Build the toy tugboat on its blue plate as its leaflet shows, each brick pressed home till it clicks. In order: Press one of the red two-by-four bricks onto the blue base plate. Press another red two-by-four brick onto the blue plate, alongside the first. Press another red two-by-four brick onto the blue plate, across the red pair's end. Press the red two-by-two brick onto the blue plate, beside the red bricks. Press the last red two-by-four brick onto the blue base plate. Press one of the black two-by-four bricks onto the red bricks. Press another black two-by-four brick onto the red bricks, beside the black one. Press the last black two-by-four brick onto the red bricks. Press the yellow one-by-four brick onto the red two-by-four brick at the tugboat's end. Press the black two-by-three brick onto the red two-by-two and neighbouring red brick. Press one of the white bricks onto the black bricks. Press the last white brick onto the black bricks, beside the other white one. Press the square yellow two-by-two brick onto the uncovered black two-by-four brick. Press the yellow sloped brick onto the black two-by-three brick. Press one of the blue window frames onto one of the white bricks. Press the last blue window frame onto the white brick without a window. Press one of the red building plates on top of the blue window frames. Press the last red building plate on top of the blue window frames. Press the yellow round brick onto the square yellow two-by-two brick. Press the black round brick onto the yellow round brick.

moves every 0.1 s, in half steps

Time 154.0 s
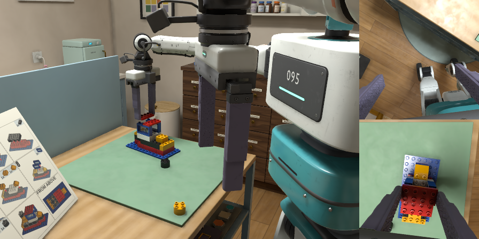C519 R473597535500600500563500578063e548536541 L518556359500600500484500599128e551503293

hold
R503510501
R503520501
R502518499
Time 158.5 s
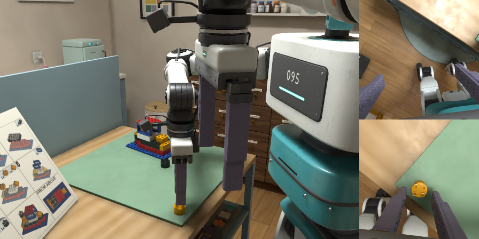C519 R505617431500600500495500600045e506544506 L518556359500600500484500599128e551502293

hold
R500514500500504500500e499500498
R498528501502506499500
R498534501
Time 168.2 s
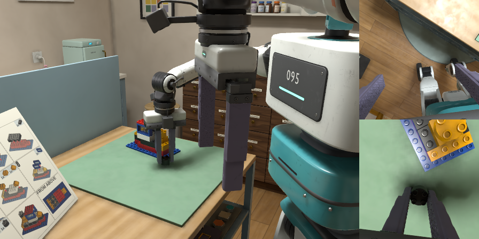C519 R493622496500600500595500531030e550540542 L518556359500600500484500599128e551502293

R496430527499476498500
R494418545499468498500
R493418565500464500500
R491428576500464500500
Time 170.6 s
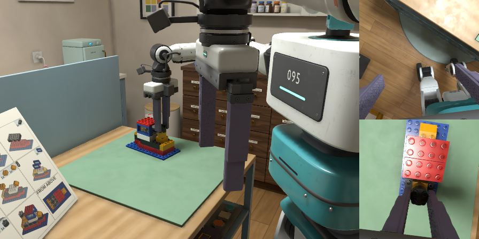C519 R489605522500600501563500578030e561536545 L518556359500600500484500599128e551502293

hold
hold
R500518500497500499500
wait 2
R500510500
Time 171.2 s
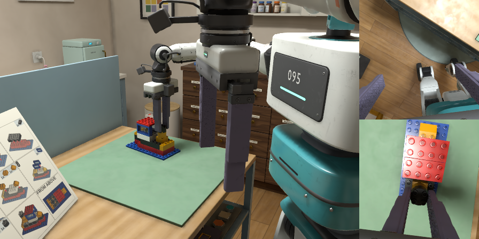C519 R489605522499600501563500578030e561536545 L518556359500600500484500599128e551502293

R500504500499500498512
R500502500
hold
hold
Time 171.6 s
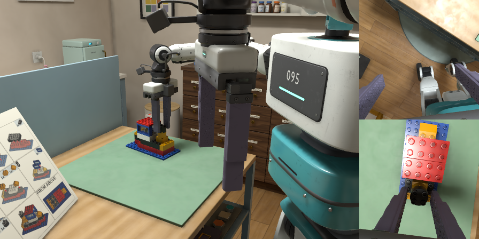C519 R489605522500600500563500578042e561536545 L518556359500600500484500599128e551502293

R499496498
R499478498
R503460497
R521446488
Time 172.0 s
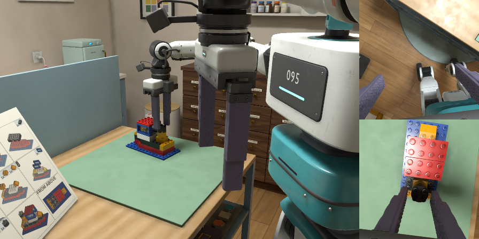C519 R489601522500600500563500578042e561535545 L518556359500600500484500599128e551502293

R540438476500500500540
R554438467500500500540
R560440462500500500540
R562442461499500498540
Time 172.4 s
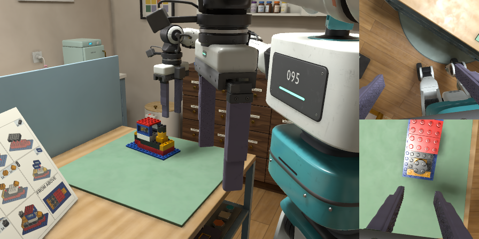C519 R500587515499600501563500577065e568534546 L518556359500600500484500599128e551502293

R562446461499500498540
R558452463499500498540
R554458467499500498540
R541472473497500499525
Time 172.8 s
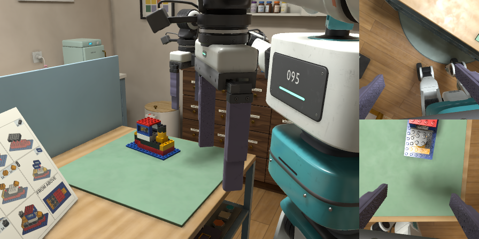C519 R513576507499600501563500577122e573533546 L518556359500600500484500599128e551502293

R529484480
R515494488
R505498496499500498500
hold
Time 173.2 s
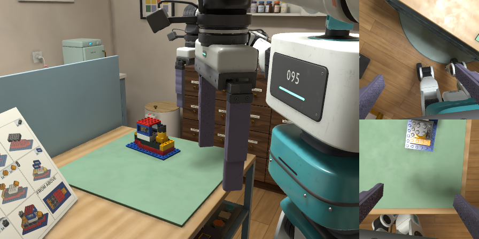C519 R517574505499600500563500577128e574533546 L518556359500600500484500599128e551502293

hold
hold
hold
hold
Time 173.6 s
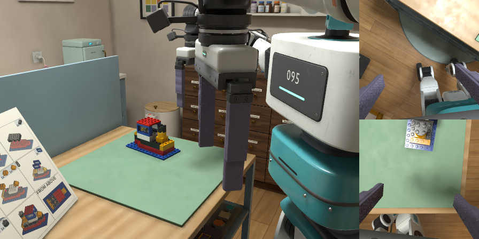C519 R517574505500600500563500577128e574533546 L518556359500600500484500599128e551502293

hold
hold
hold
hold
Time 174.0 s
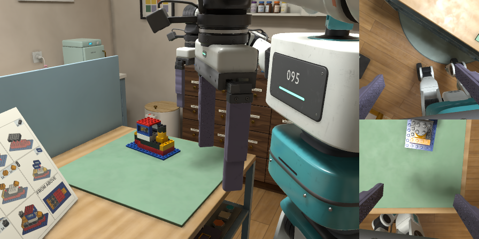C519 R517574505500600500563500577128e574533546 L518556359500600500484500599128e551502293

done
